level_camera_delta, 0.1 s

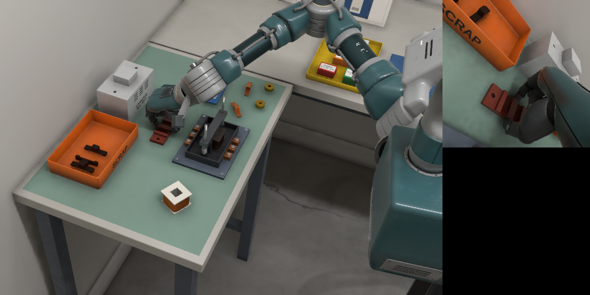R -71 961 1022, 7 98 19, -93 0 37, 19, tips 15 23 124, 15 69 125, 7 45 63, -10 43 56, -22 42 51. Base. Camera 977, 5 71 70, 100 -7 0

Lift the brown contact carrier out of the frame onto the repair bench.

R501501500500500500502t500499500i500502500m500500500r500500500l500500500 B500500500
